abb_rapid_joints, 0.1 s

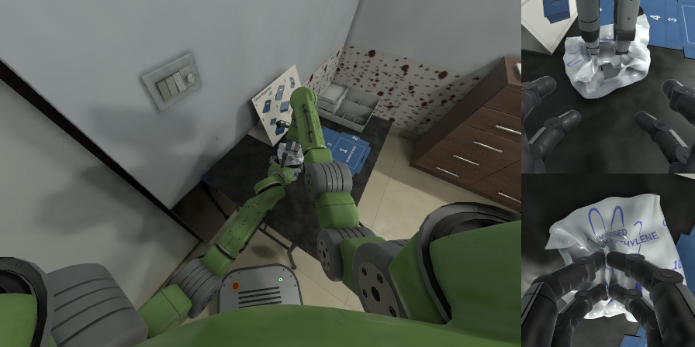R joints 2 23 58 21 46 -129 72, 625 -220 808, 0 0 -100, 89 -46 0, 0, tips 18 -8 149, 18 6 147, -18 7 148, -18 -8 149. L joints -45 -22 60 67 -1 -58 124, 532 -171 816, 73 -42 -54, -50 -87 0, 99, tips 18 58 147, 18 -57 147, -18 -36 147, -18 36 147. Torso joints 587. Base. Head -7 56. Camera 104 -9 1421, 55 -7 -83, -12 -99 0
T_ROB_R: MoveAbsJ [2.3,23.5,58.1,21.1,46.1,-128.8,71.6], vmax, fine, tool0;
T_ROB_R: g_MoveTo 0.0;
T_ROB_R: Set_thumb [18.2,-8.0,148.7];
T_ROB_R: Set_index [18.4,5.8,147.2];
T_ROB_R: Set_middle [-18.4,7.1,147.8];
T_ROB_R: Set_ring [-18.4,-7.8,148.5];
T_ROB_L: MoveAbsJ [-44.6,-21.8,60.3,66.8,-0.9,-58.3,124.5], vmax, fine, tool0;
T_ROB_L: g_MoveTo 99.0;
T_ROB_L: Set_thumb [18.5,58.0,146.6];
T_ROB_L: Set_index [18.4,-57.0,146.9];
T_ROB_L: Set_middle [-18.4,-35.5,146.6];
T_ROB_L: Set_ring [-18.4,35.6,146.6];
Set_torso [586.6];
Set_base [0.0,0.0,0.0];
Set_head [-6.8,56.1];

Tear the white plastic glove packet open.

T_ROB_R: MoveAbsJ [2.3,23.4,57.5,21.5,45.6,-128.1,71.1], vmax, fine, tool0;
T_ROB_R: Set_thumb [18.4,22.6,130.2];
T_ROB_R: Set_index [18.4,-30.5,122.0];
T_ROB_R: Set_middle [-18.4,-30.8,121.9];
T_ROB_R: Set_ring [-18.4,31.8,120.9];
T_ROB_L: MoveAbsJ [-44.6,-21.9,60.3,66.8,-0.9,-58.3,124.5], vmax, fine, tool0;
T_ROB_L: g_MoveTo 99.4;
T_ROB_L: Set_thumb [18.4,57.4,146.7];
T_ROB_L: Set_index [18.4,-57.1,146.9];
T_ROB_L: Set_middle [-18.4,-35.9,146.6];
T_ROB_L: Set_ring [-18.4,35.9,146.6];
Set_head [-6.6,56.1];
